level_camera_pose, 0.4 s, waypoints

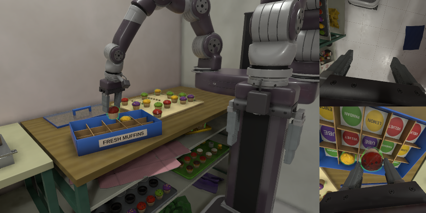R -206 230 782, -17 98 13, -58 1 -82, 51. L 191 185 346, 0 100 0, 72 0 -69, 94. Base. Camera 358, 0 28 96, 100 2 0
R448558446483598513442501418051 L548546336500600500572500431094 B500500500

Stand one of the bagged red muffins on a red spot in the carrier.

R444561422483598510451500413049
